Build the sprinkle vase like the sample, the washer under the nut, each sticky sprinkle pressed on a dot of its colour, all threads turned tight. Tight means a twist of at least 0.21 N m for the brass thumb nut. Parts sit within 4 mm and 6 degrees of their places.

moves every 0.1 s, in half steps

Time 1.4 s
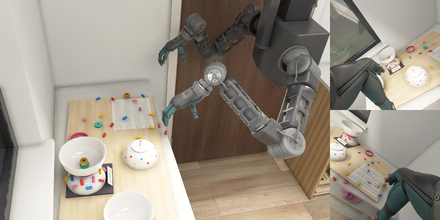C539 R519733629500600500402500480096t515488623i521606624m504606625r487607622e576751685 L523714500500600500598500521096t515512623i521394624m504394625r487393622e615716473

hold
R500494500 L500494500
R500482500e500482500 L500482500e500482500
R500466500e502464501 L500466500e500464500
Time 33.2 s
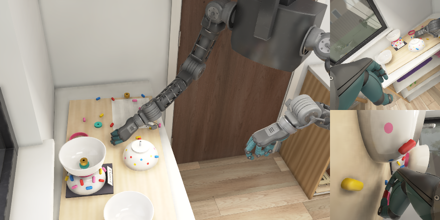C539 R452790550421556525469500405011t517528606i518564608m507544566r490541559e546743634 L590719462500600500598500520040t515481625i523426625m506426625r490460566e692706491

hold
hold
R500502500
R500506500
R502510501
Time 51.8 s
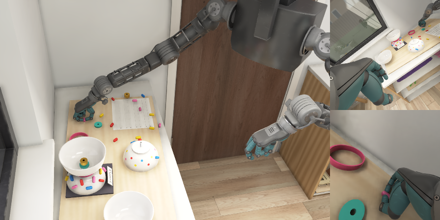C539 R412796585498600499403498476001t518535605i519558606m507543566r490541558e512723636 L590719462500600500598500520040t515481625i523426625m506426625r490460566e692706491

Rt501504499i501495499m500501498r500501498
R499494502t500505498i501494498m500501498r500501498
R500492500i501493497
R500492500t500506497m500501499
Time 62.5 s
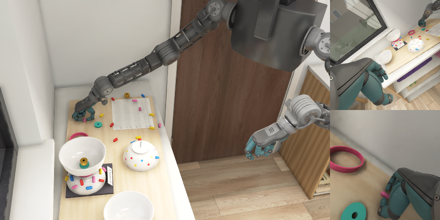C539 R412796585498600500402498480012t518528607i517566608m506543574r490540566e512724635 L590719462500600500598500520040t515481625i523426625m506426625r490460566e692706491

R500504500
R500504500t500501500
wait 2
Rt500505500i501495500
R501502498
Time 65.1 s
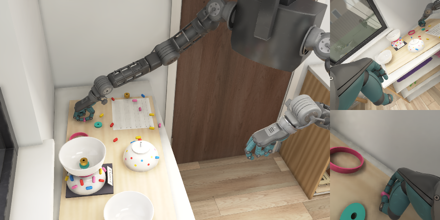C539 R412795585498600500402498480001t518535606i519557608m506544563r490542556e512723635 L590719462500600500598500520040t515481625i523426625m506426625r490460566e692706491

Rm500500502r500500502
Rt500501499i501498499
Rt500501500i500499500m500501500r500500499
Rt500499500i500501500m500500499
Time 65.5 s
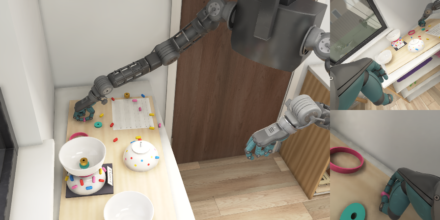C539 R412795585498600500402498480001t518534606i519557608m506545565r490542558e512723635 L590719462500600500598500520040t515481625i523426625m506426625r490460566e692706491

Rt500496501i499503500
Rt500494501i499505500
Rt500492500i499510500m500499504r500498504
Rt499495500m500499507r500498506
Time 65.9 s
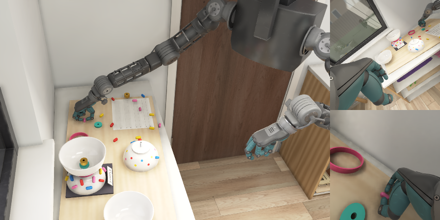C539 R412795585498600500402498480010t518528607i518563608m506544565r490542557e512723635 L590719462500600500598500520040t515481625i523426625m506426625r490460566e692706491

Rm500499507r500498506
Ri500501500m500500506r500500505
R500496500t500501500r500500504
R500488500
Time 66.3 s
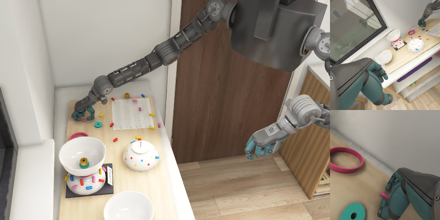C539 R412795585498600500402498480014t517526607i517568608m506543573r490540565e512723636 L590719462500600500598500520040t515481625i523426625m506426625r490460566e692706491

R503480509
R506474519m500500501
R507472525500498500500
R507472522
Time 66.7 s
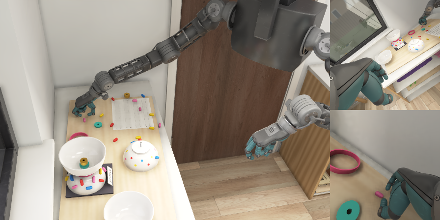C539 R413789588498600499402498480014t517527607i517568608m506543574r490540566e513724642 L590719462500600500598500520040t515481625i523426625m506426625r490460566e692706491

R504484512
R501494503
hold
hold
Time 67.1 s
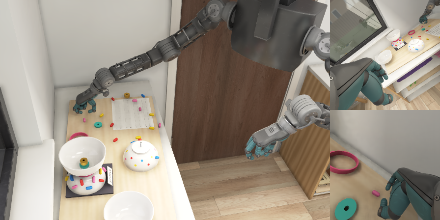C539 R413787589498600499402498479013t517527607i517568608m506543574r490540566e513724644 L590719462500600500598500520040t515481625i523426625m506426625r490460566e692706491

R500490500500498500500i500499500
R500482500500494500500t500503499i500497499m500500499r500500499
R499500502t500501500i500499500m500501500r500500501
R497522501t500503499i500497499m500500499r500500499
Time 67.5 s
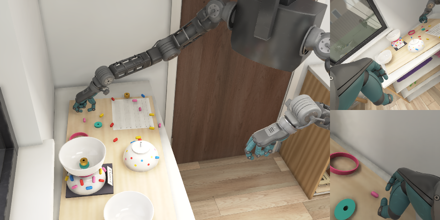C539 R413785590498600499403498477011t517528606i517566608m506543574r490540565e513723645 L590719462500600500598500520040t515481625i523426625m506426625r490460566e692706491

R501522498t500499500i500499500m500500501r500500501
Rt500500501
Rt500499500i500501500
hold
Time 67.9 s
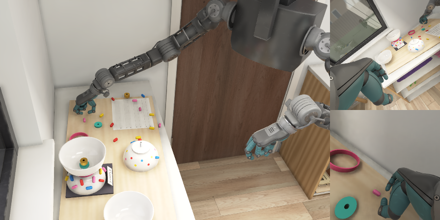C539 R413788590498600499403498477011t517528607i517565608m506543574r490540566e513724644 L590719462500600500598500520040t515481625i523426625m506426625r490460566e692706491

R499502497
R495512487503498499500
R493524475
R493528475500498500500
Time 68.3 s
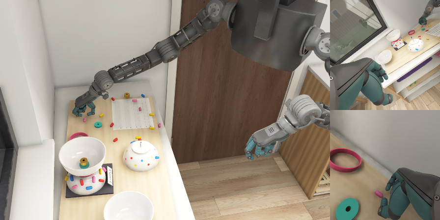C539 R412790588498600500403498476011t517528606i518566607m506543575r490540566e512723640 L590719462500600500598500520040t515481625i523426625m506426625r490460566e692706491

R496526485
R499522494
R498514499
R498508499
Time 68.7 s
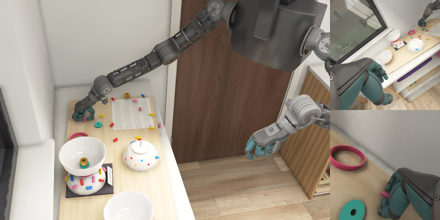C539 R412796585498600500403498475011t517528606i518566607m506543575r490540566e512723636 L590719462500600500598500520040t515481625i523426625m506426625r490460566e692706491

R500504500
hold
hold
Rt500504501i500496501
R501502498
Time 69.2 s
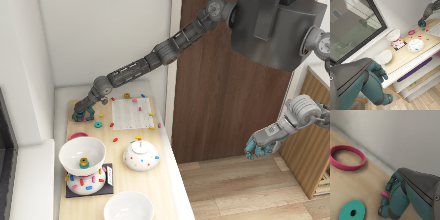C539 R412796585498600500403498475011t517528606i518566607m506543575r490540566e512723635 L590719462500600500598500520040t515481625i523426625m506426625r490460566e692706491

Ri500495500
R502502501t501503500i501495500
R502500501
R502498501t500499500i500499500
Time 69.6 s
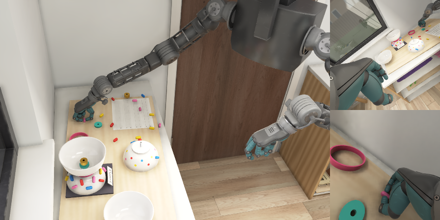C539 R412796585498600500403498475003t518533606i519559608m506543575r490540566e512723635 L590719462500600500598500520040t515481625i523426625m506426625r490460566e692706491

R500496500t500501499i500497499m500500499r500500499
R500494500t500504498i501495498m500500497r500500497
R498494499t500506497i501493497
R500494500t500499500i500500501m500500501r500500501
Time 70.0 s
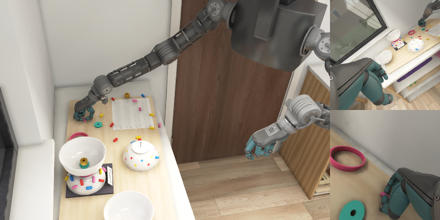C539 R412795585498600500403498475001t518534606i519557607m506543572r490540564e512723636 L590719462500600500598500520040t515481625i523426625m506426625r490460566e692706491

R500490500t500502499i500498499m500500501r500500501
R500488500t501504498i501497498m500500498r500501498
R500492500t501505498i501496497r500500497
Rt501506498i501494498m500500497r500500497
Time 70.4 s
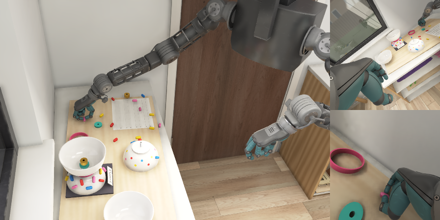C539 R412793585498600500403498475000t518535606i519557607m506543571r490541563e512723637 L590719462500600500598500520040t515481625i523426625m506426625r490460566e692706491

Ri501494497m500500497r500500497
Rt500507497m500500497
R500496500t500505498i501496498m500500497r500500497
R508478496t500504498i500497499m500500497r500501497
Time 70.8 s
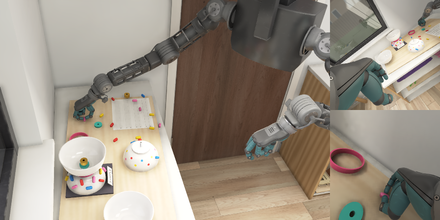C539 R412793585498600500403498475000t518535606i519556608m506543567r490541560e512723637 L590719462500600500598500520040t515481625i523426625m506426625r490460566e692706491

R521458490499498504500
R547446477498496511500t500503499i500498499m500501499
R577444463495494514500t500502499m500501501r500500501e543524561
R600450450493492517500i500499499m500500502r500500503e552528555
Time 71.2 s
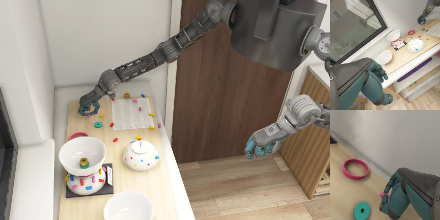C539 R421782580491600498404491473001t517535606i519556608m506544566r490542558e518727647 L590719462500600500598500520040t515481625i523426625m506426625r490460566e692706491

R609458444494492520500t500501499m500500503e559532541
R614468440494492520500m500500503r500499503
R612474439495492518500m500500503r500499503
R612478439493492517500t500502499i500498499r500500502
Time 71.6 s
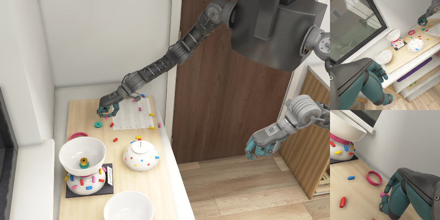C539 R442775569479597493408478468001t517535606i518557608m507544569r490541561e531734653 L590719462500600500598500520040t515481625i523426625m506426625r490460566e692706491

R614482437492492519500m499500500r499500500
R614486437494492520500t501503499m500500499r500500498e565528494
R614490437495492518500m500500498r500500498e563524490
R611492438495492518500i500497499e565522484
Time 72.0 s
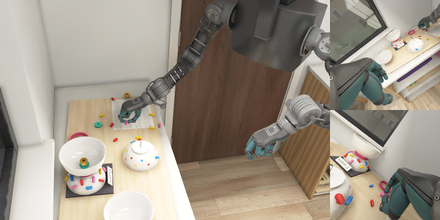C539 R469771553464592486415462463000t518535606i518557608m506544569r490541561e546740652 L590719462500600500598500520040t515481625i523426625m506426625r490460566e692706491

R612494436494492520500e568520479
R613496435492492522500e565518477
R610502432492492522500t500502499i501498499e553514476
R605512429493490524500i500498499m500500501r500500501e520508475
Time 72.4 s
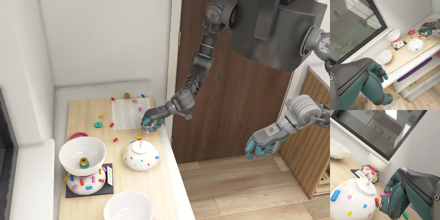C539 R494770538451585479425447461000t518535606i518557608m506544568r490541560e560744647 L590719462500600500598500520040t515481625i523426625m506426625r490460566e692706491

R593520428492488526500t499501499i500499499e495504472
R551526450494492520500m500500502r500500502e484500477
R511526474498496511500t500501500m500500502e475498483
R494516491m500500502e477498494
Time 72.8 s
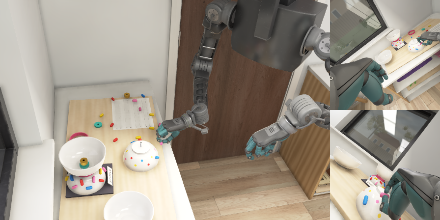C539 R506774527441576473435436459000t517535606i518557608m506544569r490541562e557745642 L590719462500600500598500520040t515481625i523426625m506426625r490460566e692706491

R496506499500498500500t500502499i500498499m500500501e490500500
Rt500502499
Rm500500499r500500499
R496500499499500502500
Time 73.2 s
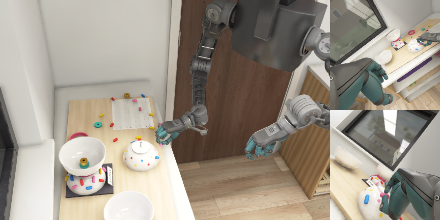C539 R506775527441576472436435459000t517535606i518557608m506543570r490541562e556745642 L590719462500600500598500520040t515481625i523426625m506426625r490460566e692706491

R489510495497494505500m500500498
R482522490495490511500r500500499
R480526491496490509500
R480524494497494505500
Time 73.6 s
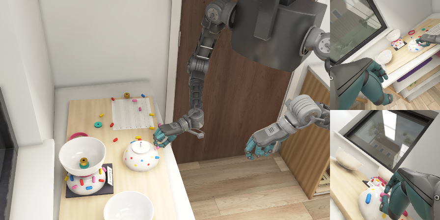C539 R503778525439572467441431457000t517535606i518557608m507543569r490541561e552744642 L590719462500600500598500520040t515481625i523426625m506426625r490460566e692706491

R485518497
R489512498
R491508499
R494504498
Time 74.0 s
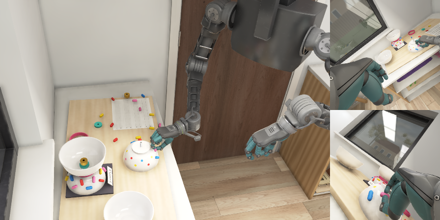C539 R500782524438571465443430457000t517535606i519557608m507543568r490541561e551744641 L590719462500600500598500520040t515481625i523426625m506426625r490460566e692706491

R496504499t501503499i501497499
Rt501504499m500501499r500501499
Ri501496499m500501498r500501498
Rm500501498r500501498
Rt500503499i500497499
Rt500501500i500499500m500500501r500500501
R500502500t500499500i500501500
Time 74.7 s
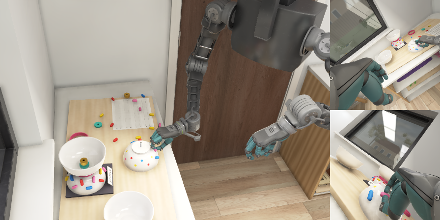C539 R500782524438571465443430457001t517535606i519557608m507544567r490542559e551744641 L590719462500600500598500520040t515481625i523426625m506426625r490460566e692706491

R502498501t500497500i500504500
R504496501t500494501i500506500
R509490501t499489501i498514500m500499503r500499503
R515484503t499490502m500499505r500498504
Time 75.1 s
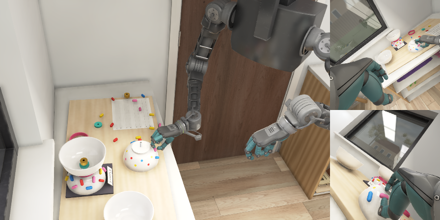C539 R501780525439571466443430457015t517526607i518567608m507544569r490541562e551744641 L590719462500600500598500520040t515481625i523426625m506426625r490460566e692706491

R522476508503502499500m500499505r500499504
R521468512508504496500t500498500r500499503
R505464521515510489500t500500499m500500502r500500502
R482466529523514484500t500500499
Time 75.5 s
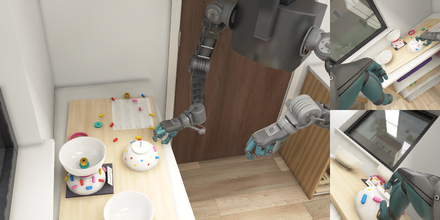C539 R504774528440575472438435456020t517522607i517572608m507543573r490540565e555744643 L590719462500600500598500520040t515481625i523426625m506426625r490460566e692706491

R458472537531518483500
R440480541535520481500e485498480
R431486540535520478500e473498469
R428490538535520478500e470496462
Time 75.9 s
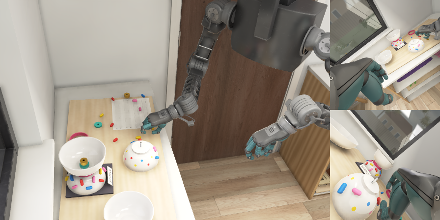C539 R490770538452588504422459452020t517522607i517572608m507543574r490540566e552744640 L590719462500600500598500520040t515481625i523426625m506426625r490460566e692706491

R437494532534518479500
R451494525530514482500
R475488522524502475500
R496478524519488469500
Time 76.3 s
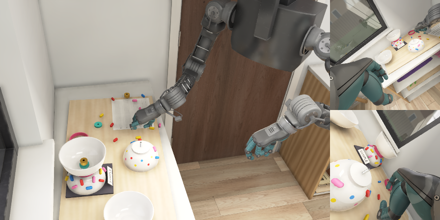C539 R483768544466591524414480452020t517522607i517572608m507543574r490540566e547743631 L590719462500600500598500520040t515481625i523426625m506426625r490460566e692706491

R505474528518480464500
R510474531520476460500
R514476536519472458500
R518480541517468458500
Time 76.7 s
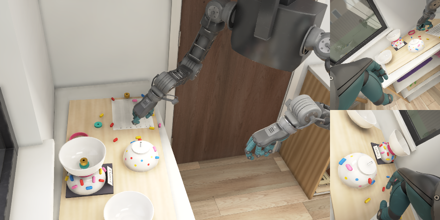C539 R485763551488594533423512437020t517522607i517572608m506543574r490540566e542741632 L590719462500600500598500520040t515481625i523426625m506426625r490460566e692706491

R520488548513464460500
R523496552509462462500
R525508559502458465500
R527520563494454469500
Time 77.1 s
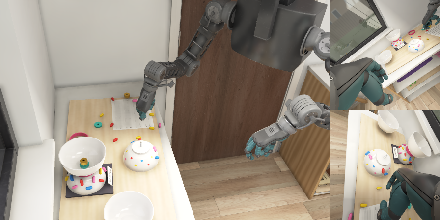C539 R491763565505593537456536418020t517522607i517572608m506543574r490540566e539740639 L590719462500600500598500520040t515481625i523426625m506426625r490460566e692706491

R530536566486454478500
R531550565476456486500
R530566562470458491500
R526576557463462497500
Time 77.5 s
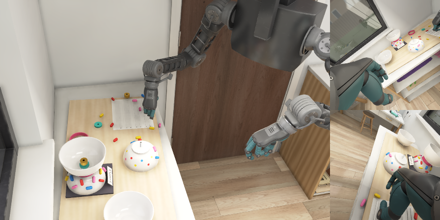C539 R498775578504598521489521403020t517522607i517572608m506543574r490540566e548739658 L590719462500600500598500520040t515481625i523426625m506426625r490460566e692706491

R519580547462468503500
R514578536463474504500
R508564520475484505500e539496522
R503544507488492504500
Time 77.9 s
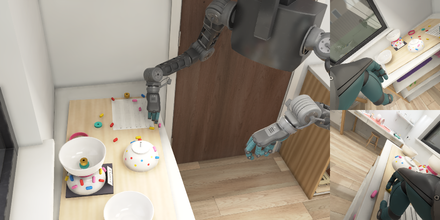C539 R500790584500600499504499400020t517522607i517572608m506543574r490540566e560736670 L590719462500600500598500520040t515481625i523426625m506426625r490460566e692706491

R503522499
R500506500
hold
hold
hold
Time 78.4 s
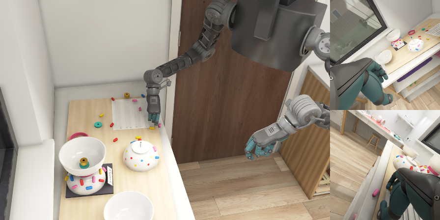C539 R500792584500600498505498400020t517522607i517572608m506543574r490540566e561737670 L590719462500600500598500520040t515481625i523426625m506426625r490460566e692706491

hold
hold
R501498498
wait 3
R515512496498500499500
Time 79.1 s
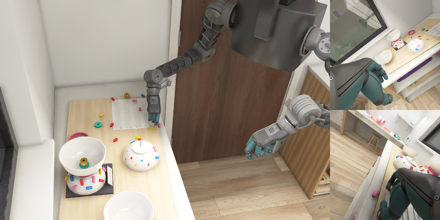C539 R501792584500600498505498400020t517522607i517572608m506543574r490540566e561737670 L590719462500600500598500520040t515481625i523426625m506426625r490460566e692706491

R527526492
R526532494
R515528496
R507520497
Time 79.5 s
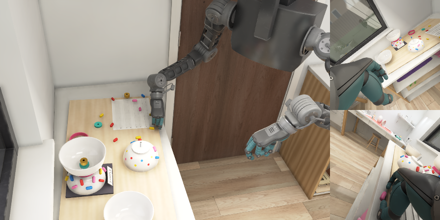C539 R505797582500600498505498400020t517522607i517572608m506543574r490540566e564737670 L590719462500600500598500520040t515481625i523426625m506426625r490460566e692706491

R501514498
R500508500
hold
hold
Rt501505500i500495500
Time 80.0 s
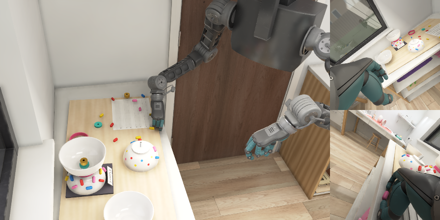C539 R506799582500600497505497400020t517522606i517572608m506543574r490540566e564737669 L590719462500600500598500520040t515481625i523426625m506426625r490460566e692706491

R502502501
R502500501i500495500
R500498500i500495500
R500496500i501495500
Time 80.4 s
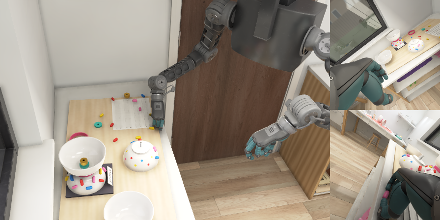C539 R506799582500600498505498400013t517527606i517566608m507543574r490540566e564737669 L590719462500600500598500520040t515481625i523426625m506426625r490460566e692706491

Rt500502500i501495500
R500496500t500503500i501495500
R500494500i500499500
R500490500t500501499i500498498m500500499r500500499
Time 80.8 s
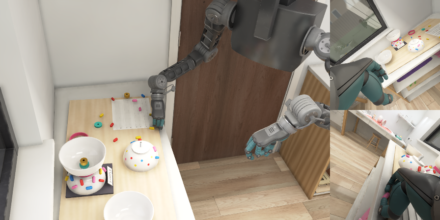C539 R506798582500600497505497400009t518528607i518562608m507543574r490540566e564737670 L590719462500600500598500520040t515481625i523426625m506426625r490460566e692706491

R497486501m500500497r500500497
R497476501t500502499i500497499
R500470500m500500497r500500497
R501480498m500500497r500501498
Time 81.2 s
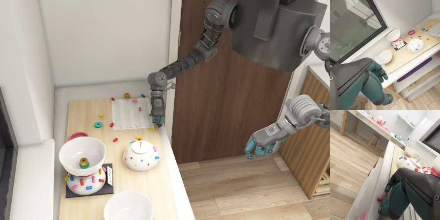C539 R506793582500600497505497400005t518531606i518559607m507543571r490540563e564736671 L590719462500600500598500520040t515481625i523426625m506426625r490460566e692706491

Rt500504501i500496501m500500503r500500503
Rt500504501
Rt500504501i500496501
R500500500t500504500i501495500
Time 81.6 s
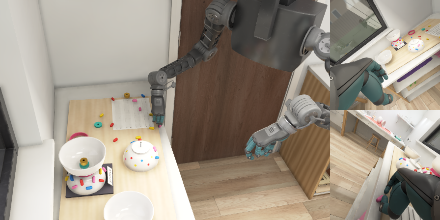C539 R506793582500600497505497400000t518535607i519555608m507543573r490540565e564736671 L590719462500600500598500520040t515481625i523426625m506426625r490460566e692706491

hold
Rt500503500
R500498500t500493500i498512500
R500494500t499485500i497520500
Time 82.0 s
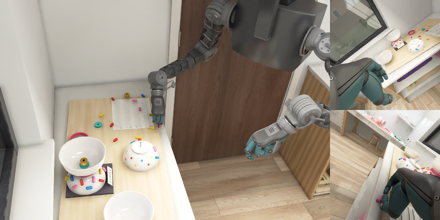C539 R506792582500600497505497400000t518536607i519554608m507543574r490540566e564736671 L590719462500600500598500520040t515481625i523426625m506426625r490460566e692706491

R495490504t499487499
R478490511t499491500
R467494516
R475496512
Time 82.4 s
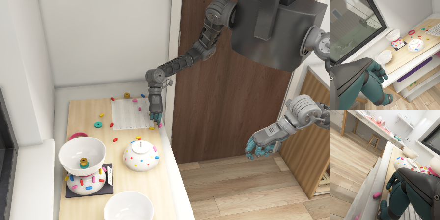C539 R502791584500600497505497400020t517522607i517572608m507543574r490540566e561736672 L590719462500600500598500520040t515481625i523426625m506426625r490460566e692706491

hold
hold
hold
R498490499507498493500t500501499i500499499
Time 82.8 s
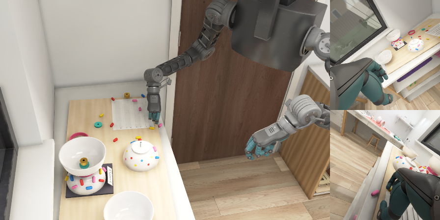C539 R501790584500600497505497400020t516522607i517572608m507543574r490540566e560736672 L590719462500600500598500520040t515481625i523426625m506426625r490460566e692706491

R498480496516496484500t500503499i500497499m500500499r500500499
R496480492524492473500t500504500i500497500m500500501r500500501
R495486489532488464500t500502500i500498500m499500500r500500499
R495490487532480464500m500500501r500500501e410500440
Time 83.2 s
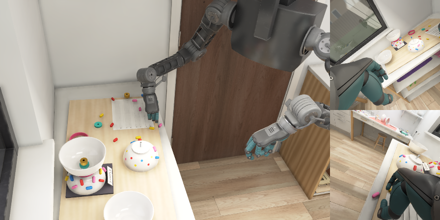C539 R501787584515598511510510401016t517525606i517569608m507543574r490540566e546736666 L590719462500600500598500520040t515481625i523426625m506426625r490460566e692706491

R496496488523474470500i500498499m500500499r500500499
R503504492500472493500i500500501m500500501r500500501
R507512497476474517500t500501500i500498500m500500499r500500499
R509518504462480530500t501501500i500501500m500500501r500500501
